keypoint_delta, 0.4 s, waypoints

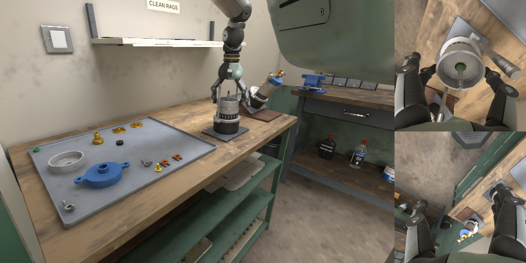R 394 -19 608, 0 100 0, -100 0 -1, 126, tips 0 -75 145, 23 74 147, 0 74 147, -23 74 147. L 127 202 772, 0 100 -1, -96 0 26, 83, tips 0 52 145, 23 -81 144, 0 -49 147, -23 -78 145. Base. Camera 343, 1 40 92, 100 -2 0

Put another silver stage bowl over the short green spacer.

R500500500 L500500500496500502505500499t500501500i500500500m500499500r500500500 B500500500
